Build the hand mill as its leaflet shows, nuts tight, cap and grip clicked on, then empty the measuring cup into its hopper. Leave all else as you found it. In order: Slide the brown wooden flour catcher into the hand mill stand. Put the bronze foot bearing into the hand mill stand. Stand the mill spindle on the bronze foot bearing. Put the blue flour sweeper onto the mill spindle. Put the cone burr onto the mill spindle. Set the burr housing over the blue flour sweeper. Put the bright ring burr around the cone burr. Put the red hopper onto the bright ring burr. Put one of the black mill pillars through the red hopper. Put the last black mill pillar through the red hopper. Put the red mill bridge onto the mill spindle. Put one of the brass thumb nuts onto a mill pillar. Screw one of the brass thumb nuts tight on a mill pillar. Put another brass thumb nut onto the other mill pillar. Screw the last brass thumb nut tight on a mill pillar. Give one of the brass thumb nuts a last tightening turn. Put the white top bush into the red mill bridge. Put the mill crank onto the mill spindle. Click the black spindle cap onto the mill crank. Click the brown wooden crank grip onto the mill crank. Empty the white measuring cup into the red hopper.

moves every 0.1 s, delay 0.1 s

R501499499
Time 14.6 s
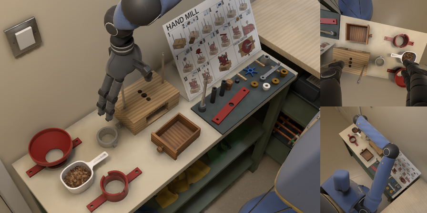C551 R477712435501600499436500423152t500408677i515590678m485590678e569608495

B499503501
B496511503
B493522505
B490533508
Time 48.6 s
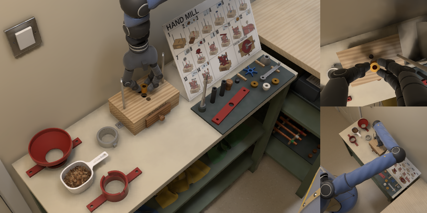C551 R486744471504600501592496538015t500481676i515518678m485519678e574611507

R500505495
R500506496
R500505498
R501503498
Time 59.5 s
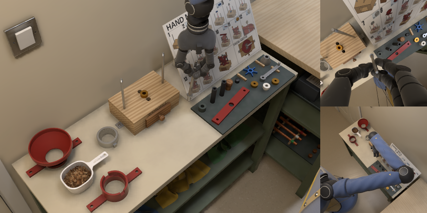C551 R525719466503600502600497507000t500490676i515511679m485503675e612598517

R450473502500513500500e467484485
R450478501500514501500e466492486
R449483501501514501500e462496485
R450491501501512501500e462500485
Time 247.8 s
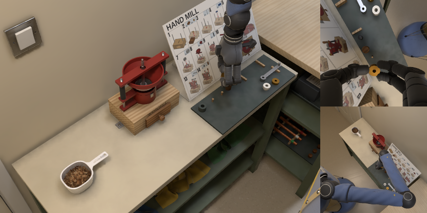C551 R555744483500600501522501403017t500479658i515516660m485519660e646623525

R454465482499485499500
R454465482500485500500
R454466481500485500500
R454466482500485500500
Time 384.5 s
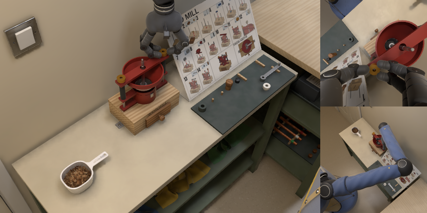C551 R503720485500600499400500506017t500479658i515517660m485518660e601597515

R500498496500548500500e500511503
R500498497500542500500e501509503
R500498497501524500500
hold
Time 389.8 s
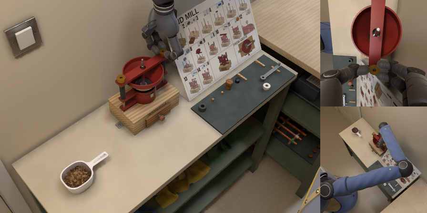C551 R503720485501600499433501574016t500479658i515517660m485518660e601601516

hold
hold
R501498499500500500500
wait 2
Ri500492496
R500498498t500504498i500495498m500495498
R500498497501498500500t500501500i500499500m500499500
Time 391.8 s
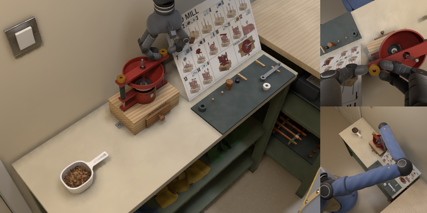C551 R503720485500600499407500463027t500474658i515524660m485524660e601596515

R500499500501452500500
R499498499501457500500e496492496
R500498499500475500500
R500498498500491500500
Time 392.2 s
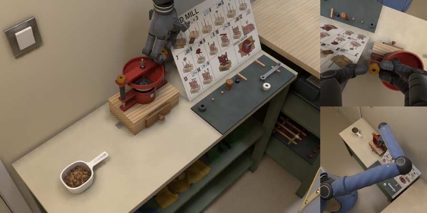C551 R503720485500600500449500414027t500474658i515524660m485524660e599591513

R501498499500499500500
hold
Rt500505500i500495500m500495500
R500499498500501500500
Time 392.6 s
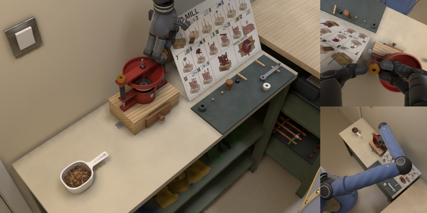C551 R503720485500600500451500413027t500475658i515524660m485524660e599591513

R500499498500502500500i500495500m500495500
R500499498500504500500t500498500i500495500m500495500
R500499498500505500500t500498500i500495500m500495500
R500499498500507500500t500500499i500500499m500500499
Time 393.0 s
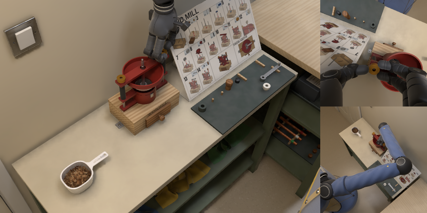C551 R503720485500600499448500415020t500476659i515518660m485518660e600591513

R501499499501510500500t500505498i500499499m500499498
R501499499501514500500t500508497i500497498m500497498
R501498498500521500500m500495498e501505502
R501498498500533500500t500504498m500496498
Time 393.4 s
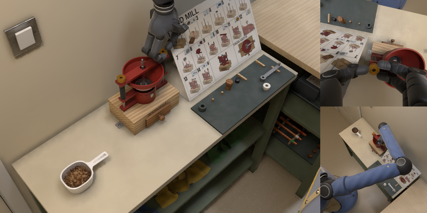C551 R503720485500600500433500425018t500478658i515518660m485518660e600593513

R501498497500544500500t500506498i500495498m500494498e502510504
R501498497500548500500i500494498
R501498497500549500500t500508497m500492497e502511504
R500498497501549500500i500494497
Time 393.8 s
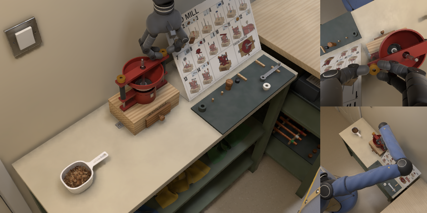C551 R503720485501600499402501480017t500479658i515517660m485518660e600596514

R500498497501549500500i500494497e500510503
R500499497500549501500
R501499497500549501500e503512504
R501498497500541500500
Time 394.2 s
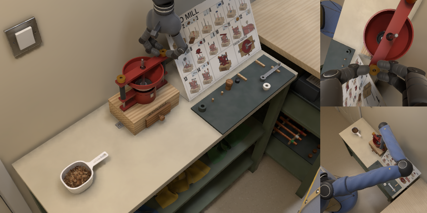C551 R503720485500600499414500551016t500479658i515517660m485519661e601600516

R501499498500522500500
R501499498501507500500t500506497m500490495
R501498498500499500500
hold
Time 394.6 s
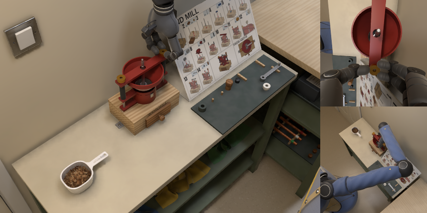C551 R503720484500600500432500573017t500480658i515517660m485520661e601602516

hold
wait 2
R501499499501499500500t500505498i500495497m500492496
R501499499502498500500t500502499i500498499m500497499
R501499499502496500500t500499500i500501500m500501500
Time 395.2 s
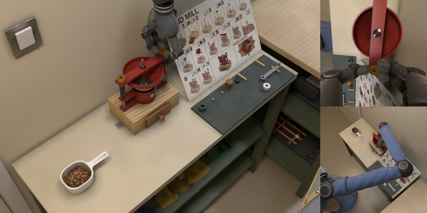C551 R503720485500600499431501572016t500479658i515517660m485519661e601602516

R501499499501493500500t500498500i500502500m500502500
R501499499500487500500t500497500i500504500m500503500
R500499499500480500500t500496500i500504500m500504500
R500499499500468500500e500495499
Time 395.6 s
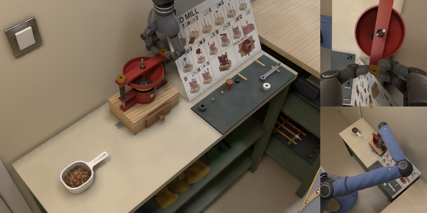C551 R503720485500600500423500563021t500477658i515520660m485522661e601602516

R500499499500458500500t500499500i500503500
R501498500500453500500e499491497
R501498500501452500500
R500498499501452500500m500499499
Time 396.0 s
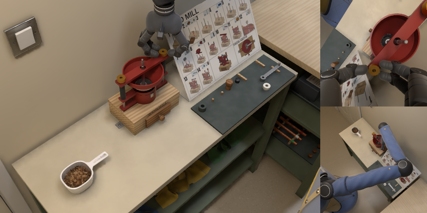C551 R503720485500600500401500511027t500475658i515523660m485525661e601598515

R500498499500452499500e497493497
R500498500500452499500t500500501
R499498500500453500500e497491496
R500499500501454500500
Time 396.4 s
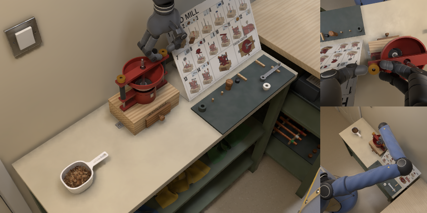C551 R503720485500600500418500442027t500475658i515524660m485524660e600594514

R500498499501468500500
hold
R500498498500498500500
hold
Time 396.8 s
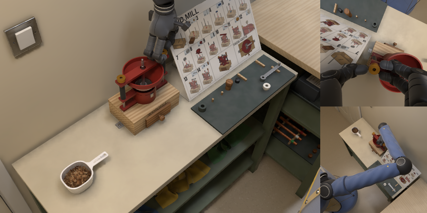C551 R503720486500600501452500412027t500475659i515524660m485524660e600592513

Rt500502500i500497500m500498500
Rt500505500i500495500m500495500
Ri500495500
Rt500499500i500495500m500495500
Ri500499500m500495500
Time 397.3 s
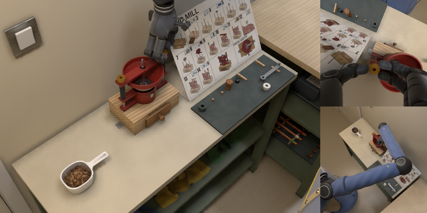C551 R503720486500600500452500412021t500477659i515520660m485520660e600592513

Rm500495500
Rm500498500
Rt500506497i500495498m500497498
Rt500513493i500490495m500493495
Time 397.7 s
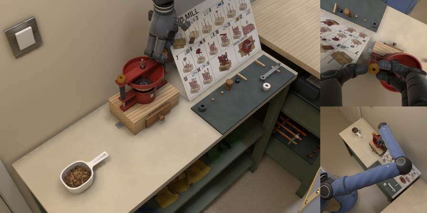C551 R503720485500600501452500412020t500475659i515519661m485517660e600591513

Rt500518491i500486493m500488493
Rt500515493
Rt500511495i500489496m500490496
Ri500490496m500491496
hold
Ri500489495m500490495
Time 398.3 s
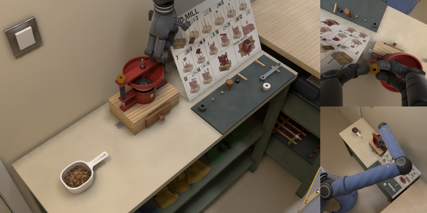C551 R503720486500600500452500412015t500479658i515517660m485516660e600592513

R500498498500501500500t500514493i500487494m500488494
R500498498500509500500t500511495i500489495m500490495
R501498499500520500500
R501499499500527500500t500513493i500488494m500489493e501507503
R500499499500529500500t500515492i500487493m500487492
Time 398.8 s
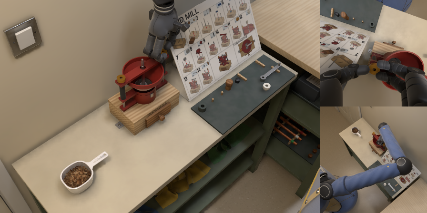C551 R503720486500600500441500420015t500479658i515517660m485516660e600593513

R500499499500529501500m500485492
R500498500500528501500
R500498500500522500500e501505502
R500498500500515500500
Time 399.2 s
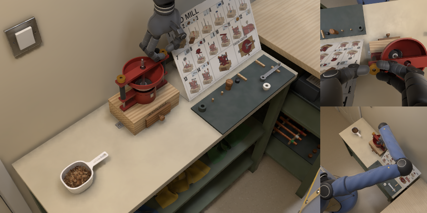C551 R503720485500600501413500450015t500479658i515515660m485517660e601595515

R500498498500500500500
hold
hold
hold
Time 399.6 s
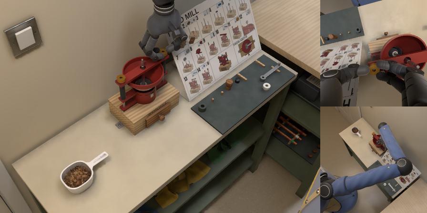C551 R503720485500600501410501456015t500479658i515515660m485517660e600595514

hold
R500498499500502500500
R501498499500510500500
R501498499500519501500
R501498499500523501500
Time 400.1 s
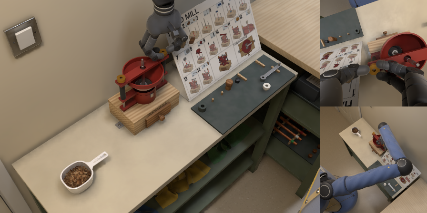C551 R503720485501600501407501464015t500479658i515515660m485517660e600596514

R501498499500523500500e499505501
R500499499500523500500m500484491
R500499499500524501500
R500498499499524501500
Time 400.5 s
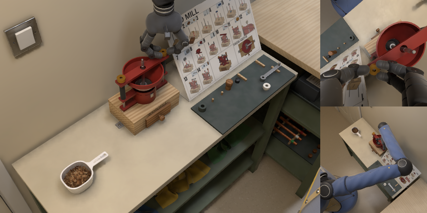C551 R503720485501600501400501497014t500479657i515514660m485518660e600597515

R501498500499523500500e502506502
R501498500500523500500t500514493i500492494m500483490
R501498500500524501500
R501498500500524501500
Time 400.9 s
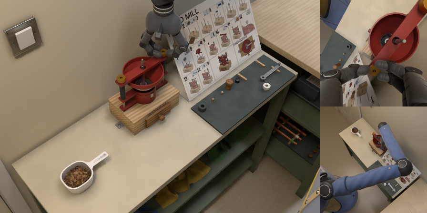C551 R503720484501600501405501530013t500480657i515512659m485519660e600600515

R501498501500522501500e503504502
R501498501500514500500
R501498501500506500500
Rt500513494i500494495m500480489
